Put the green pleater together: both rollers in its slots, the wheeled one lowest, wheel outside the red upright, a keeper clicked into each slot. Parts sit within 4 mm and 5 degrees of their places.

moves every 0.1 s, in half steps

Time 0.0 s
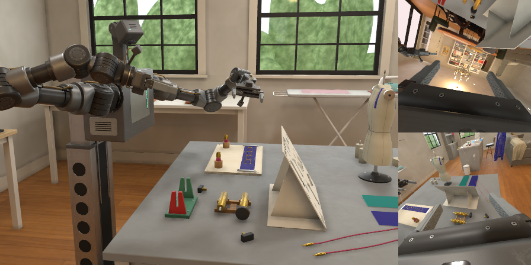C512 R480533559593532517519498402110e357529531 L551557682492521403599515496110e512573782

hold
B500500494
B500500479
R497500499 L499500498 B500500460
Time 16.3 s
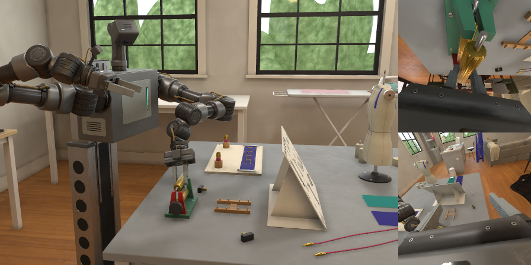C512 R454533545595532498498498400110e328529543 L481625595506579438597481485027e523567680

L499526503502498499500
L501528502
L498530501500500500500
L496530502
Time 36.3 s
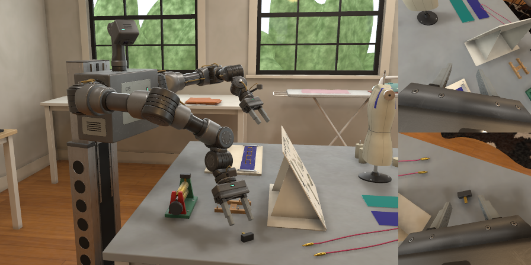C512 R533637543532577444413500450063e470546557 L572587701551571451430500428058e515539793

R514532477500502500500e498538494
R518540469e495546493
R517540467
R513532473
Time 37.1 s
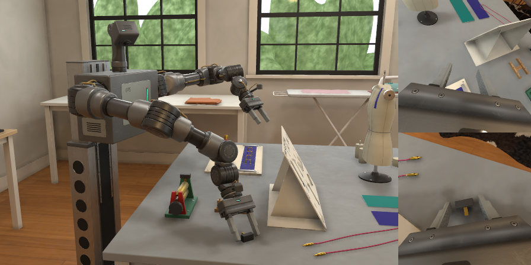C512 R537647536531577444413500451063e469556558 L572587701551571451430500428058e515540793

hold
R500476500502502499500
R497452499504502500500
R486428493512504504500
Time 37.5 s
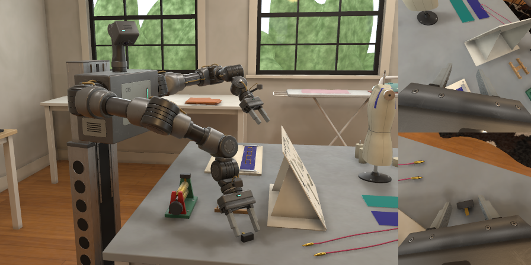C512 R537641536531578445413501451063e469553556 L572587701551571451430500428058e515540793

R472424485523506508500
R456430473532508510500
R444444463536510513500
R433464454538512513500
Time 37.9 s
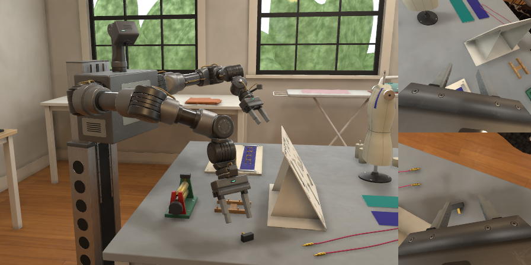C512 R528629530522589461410503457063e461542546 L572587701551571451430500428058e515540793

R429482449537512515500
R426500446537512515500
R427514450537512515500
R427528450535512516500
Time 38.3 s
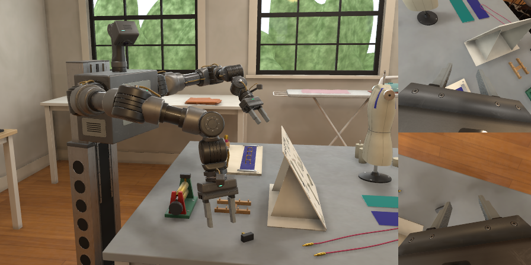C512 R514629520511598482406504465063e451541537 L572587701551571451430500428058e515540793

R430534451535512516500
R434532451530510516500
R437528452525510513500
R452516462516506508500
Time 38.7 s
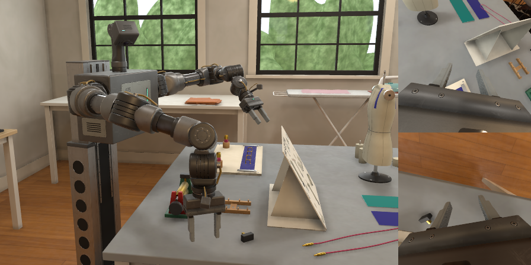C512 R502635511500600501404501473063e449546536 L572587701551571451430500428058e515540793

R464506471509504505500
R481500484
hold
hold
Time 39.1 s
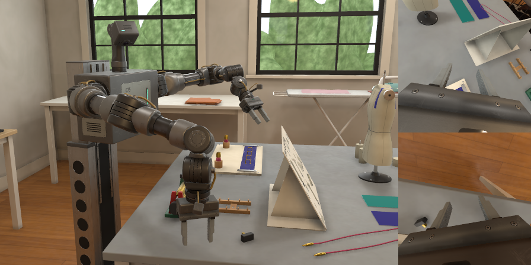C512 R498635508499600504404500473063e448548535 L572587701551571451430500428058e515540793

hold
B500500505
R500498500 B500500518
R503498501 L499500503 B500500537
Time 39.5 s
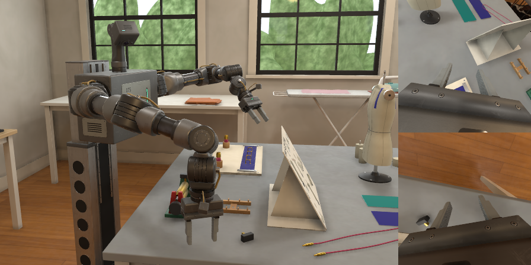C512 R504636510499600504404500470063e451547536 L571587706552571453433500426058e513540795

B500500554
R504498505 L501502508 B500500563
R502498504 L500500506 B500500560
B500500550
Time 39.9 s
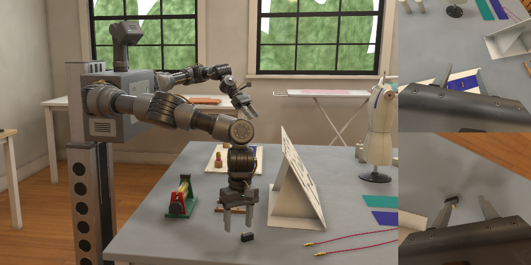C512 R531635531498600503411500454063e474548547 L564587736560571462446500416058e492540812

B500500534
L500498494 B500500516
R496500495 L501500493
hold
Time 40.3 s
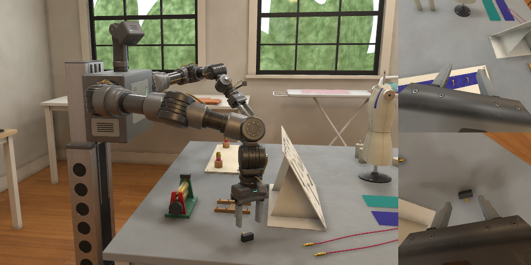C512 R537635537498600503413500451063e482548551 L561587742561571465450500413058e483540817

hold
hold
hold
hold
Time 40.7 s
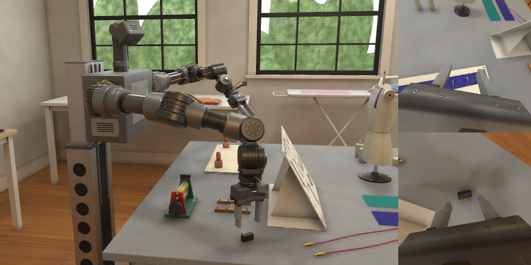C512 R537635536498600503413500451063e482547551 L561587742561571465450500413058e484540817

hold
R498516501
R499534503
R499552503
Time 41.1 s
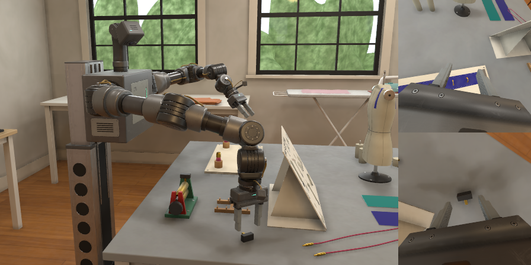C512 R537638537498600503413500451063e482549551 L561587742561571465450500413058e484540817

R499556503
R498548501
R498536501
R500520500
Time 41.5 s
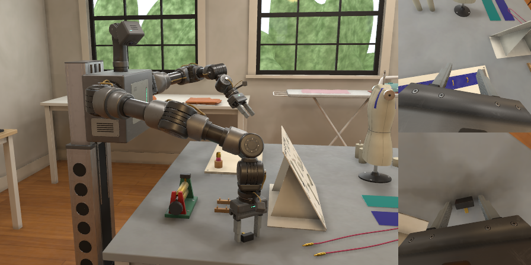C512 R537648537498600503413500451063e483555553 L561587742561571465450500413058e484540817

hold
hold
hold
R498500501500500500465
hold
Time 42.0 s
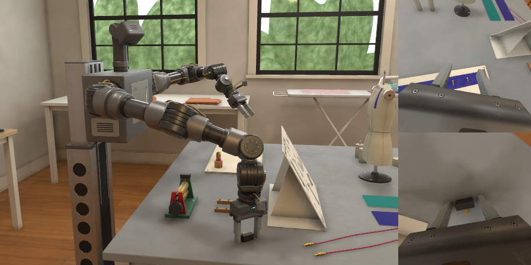C512 R537648537498600503413500451056e483556553 L561587742561571465450500413058e484540817

hold
hold
hold
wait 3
R498476501
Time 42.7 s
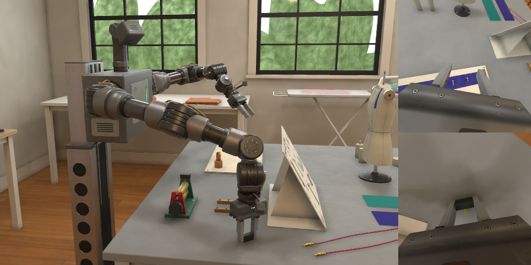C512 R536648537498600503413500451039e483556553 L561587742561571465450500413058e484540817

R495452504504494498500
R479438522514478497500
R460442540525462492500
R451452548531448487500
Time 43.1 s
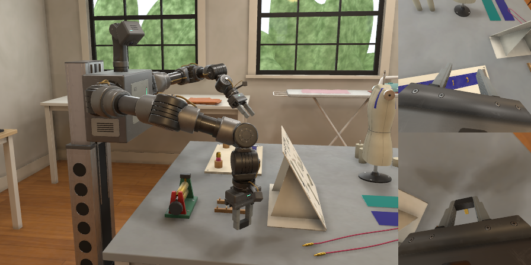C512 R533639541500599510420506440039e476549544 L561587742561571465450500413058e484540817

R453460548536442483500
R454466547539438480500
R456468546538438476500
R456470544538440471500
